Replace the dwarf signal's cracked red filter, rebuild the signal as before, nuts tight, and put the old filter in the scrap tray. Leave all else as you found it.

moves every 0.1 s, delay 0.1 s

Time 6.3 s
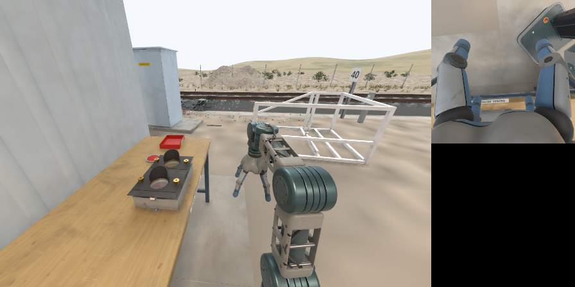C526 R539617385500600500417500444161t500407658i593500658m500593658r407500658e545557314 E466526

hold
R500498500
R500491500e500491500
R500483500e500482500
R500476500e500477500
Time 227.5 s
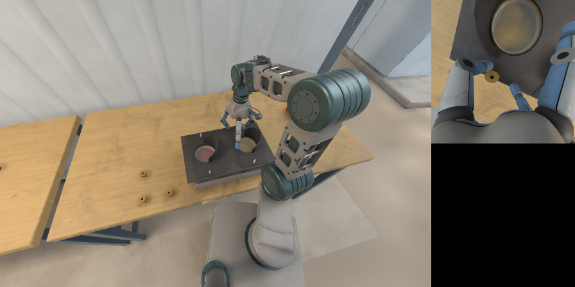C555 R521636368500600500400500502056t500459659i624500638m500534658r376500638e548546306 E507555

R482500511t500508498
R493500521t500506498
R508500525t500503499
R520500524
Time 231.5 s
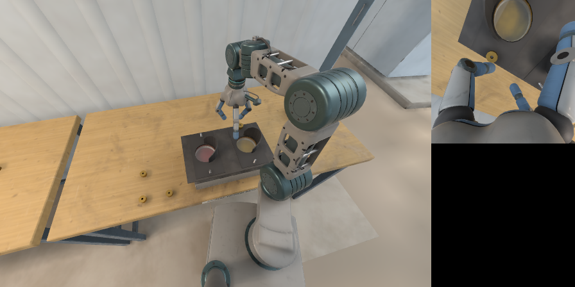C555 R508621370500600500400500491050t500465658i624500638m500534658r376500638e544546309 E507555

R385497466500483500500e450508514
R376498445500481500500e441511506
R378499423500480501500e437513496
R389501404500481501500e438515485
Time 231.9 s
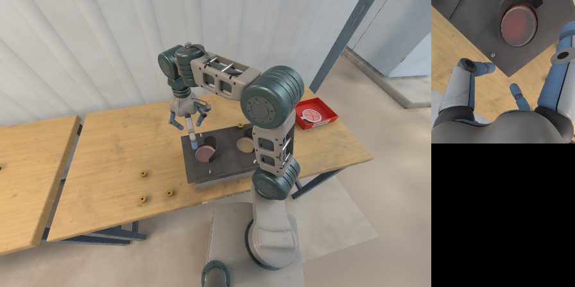C555 R464620353501600500405501469050t500465658i624500638m500534658r376500638e526549312 E507555

R407503394500482501500e443516476
R429504394500483501500e453515470
R451504406500486502500e464513470
R470503426499490502500e476509477
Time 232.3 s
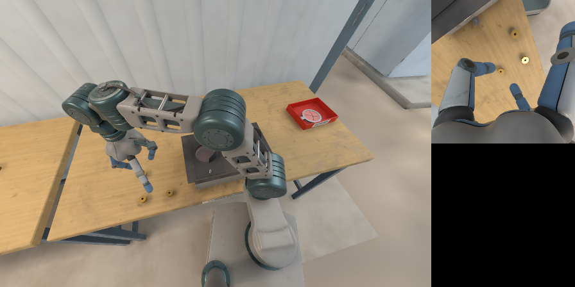C555 R426622306501600501417501444050t500465658i624500638m500534658r376500638e498557300 E507555

R484502454499494501500e487506486
R494501481e496503495
R499500497
hold
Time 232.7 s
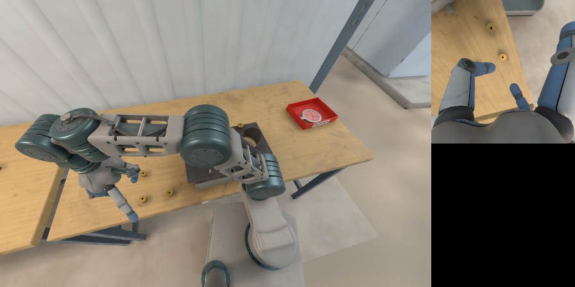C555 R422622293500600500420500440050t500465658i624500638m500534658r376500638e494559295 E507555

hold
hold
hold
R501500501
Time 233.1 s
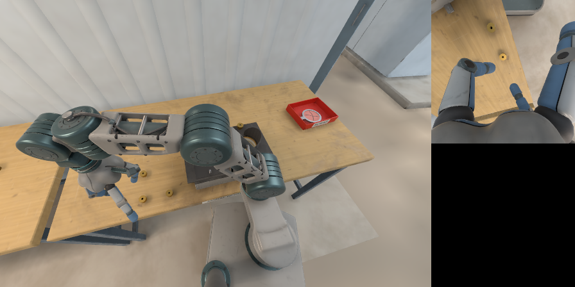C555 R422622293500600500420500440050t500465658i624500638m500534658r376500638e494559296 E507555

hold
R501500500500499500500
hold
hold
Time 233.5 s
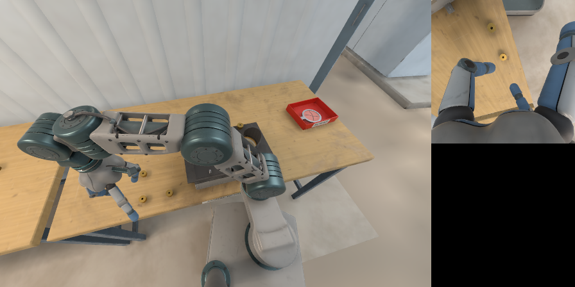C555 R422622293500600500420500439050t500465658i624500638m500534658r376500638e494559296 E507555

R500514500
R500529500
R500536500
R500535500
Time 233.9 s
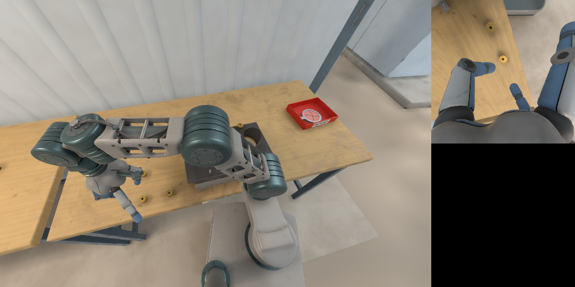C555 R422632293500600500420500439050t500465658i624500638m500534658r376500638e494561296 E507555

R500535500
R500535500
R500535500
R500532499
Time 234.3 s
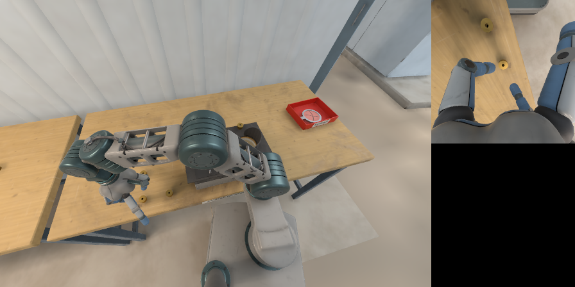C555 R422647293500600500420500439050t500465658i624500638m500534658r376500638e492564296 E507555

R501520500
R501507500
hold
hold
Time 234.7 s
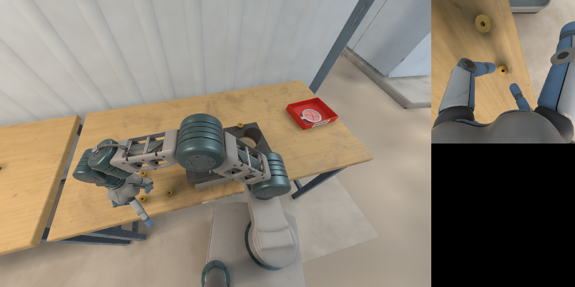C555 R422653293500600500420500439050t500465658i624500638m500534658r376500638e491565296 E507555

hold
hold
R499499500
hold
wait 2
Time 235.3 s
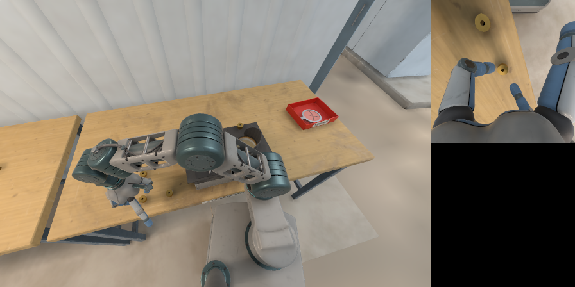C555 R422652293500600500420500439050t500465658i624500638m500534658r376500638e491565296 E507555

R500511500
R499521500
R499526500
R500524500
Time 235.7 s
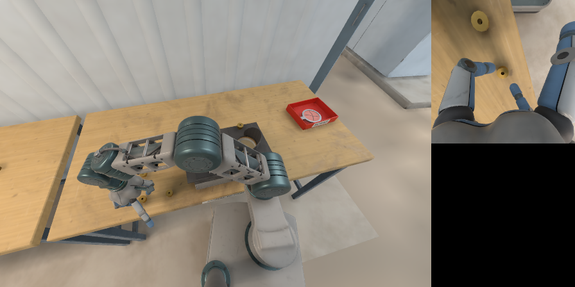C555 R422660293500600500420500439050t500465658i624500638m500534658r376500638e489568296 E507555

R501515500
hold
R500500500
Rt500506500m500494500
Rt500512500m500488500
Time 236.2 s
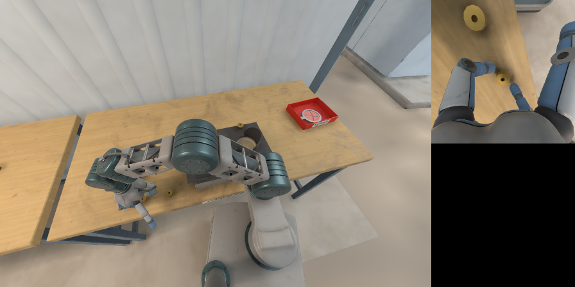C555 R422664293500600500420500439050t500466658i624500638m500534658r376500638e488569296 E507555

Rt500512500m500487500
Rt500502499m500496499
Rt500506497i497500503m500490496r502500502
Rt500509496i495500505m500485493r505500505
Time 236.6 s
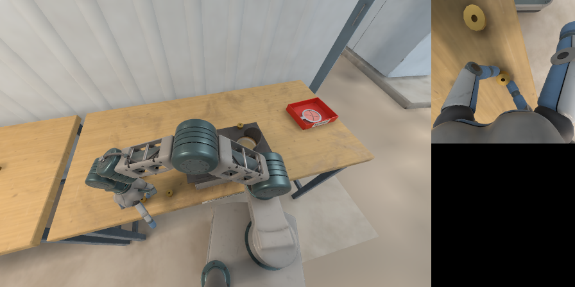C555 R422664293500600500420500439030t500475657i624500638m500524657r376500638e488569296 E507555

Rt500513495i493500506m500481491r507500506
Ri493500505r507500506
Ri493500505m500484493r507500506
Ri493500505r507500505
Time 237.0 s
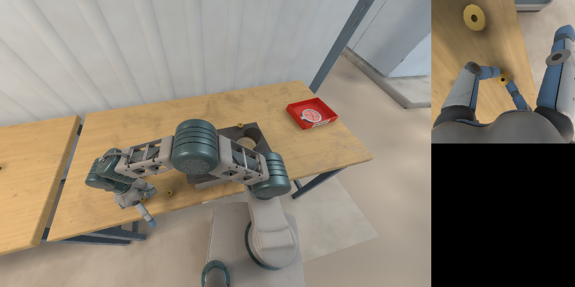C555 R422664293500600500420500439023t500479656i616500644m500521656r383500644e488569296 E507555

Ri493500505r506500504
Ri493500505m500484492r505500503
Ri493500505r507500504
R501497501i493500504r507500504
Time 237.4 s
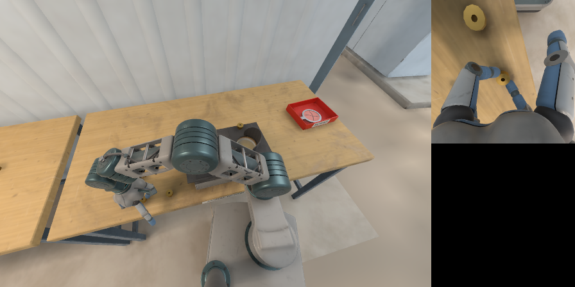C555 R422664293500600500420500439023t500479656i608500650m500521657r390500649e488569296 E507555

R506482502500501500500i494500504r507500504e512495502
R513465504i496500502r507500504
R522455506500501500500i497500502r506500503
R528454508500502500500i499500500
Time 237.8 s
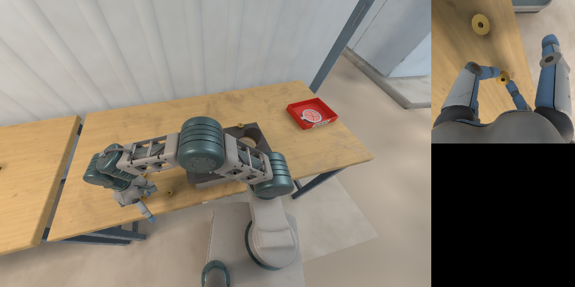C555 R425654294500600500420500440023t500479656i602500654m500521657r398500654e495564297 E507555

R532455509
R533456509500502500500
R535460509500502499500i497500501r502500501
R537466510500502499500
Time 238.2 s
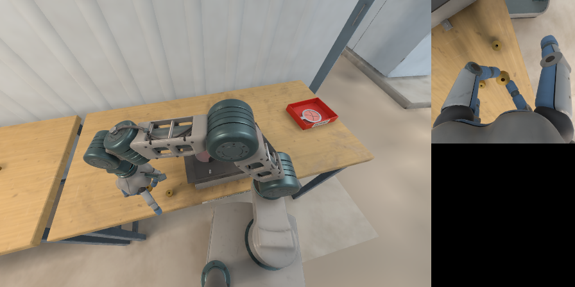C555 R438635298499600500418499443023t500479656i601500654m500521657r401500655e512555298 E507555

R543476513500502499500
R548487514500503499500
R552495515500503499500
R553498515500503499500
